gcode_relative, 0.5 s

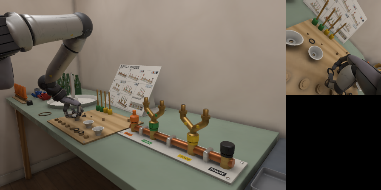R 361 64 36, 1 1 -100, 93 -36 0, 6, tips 14 25 90, 15 51 92, 5 37 58, -8 35 52. Base. Camera -16 -775 318, 69 70 -20, 71 -71 -1

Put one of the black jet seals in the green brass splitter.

G91 G1 X-10.9 Y0.9 Z-2.8 A0.9 B0.2 C18.7 S3.6
